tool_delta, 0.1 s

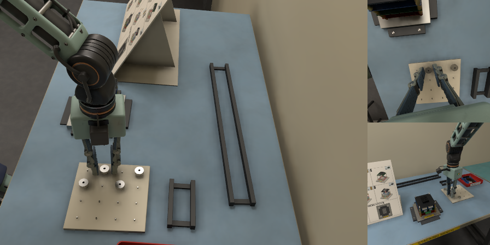R -115 642 457, -1 100 0, 99 1 16, 28. Base. Camera 675, 7 73 68, 100 -9 0

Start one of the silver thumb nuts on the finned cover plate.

R500500500500499500482 B500500500
